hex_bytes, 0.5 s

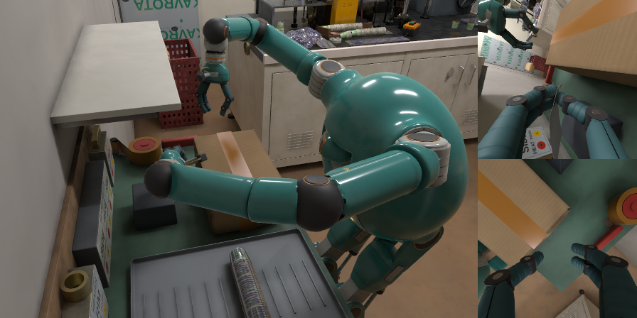R -79 522 1059, -5 99 -13, -87 2 49, 42, tips 0 -30 145, 12 29 147, -12 29 147. L -153 546 795, 0 45 89, 35 84 -42, 0, tips 0 3 144, 12 -7 146, -12 -11 146. Base. Camera 727, 0 56 83, 100 0 0

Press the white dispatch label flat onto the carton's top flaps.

90269C8088AC9583A6AA9800800800800800800800800800CFF6E88BE7327FF92AFF2800800800800800800800800800800800800
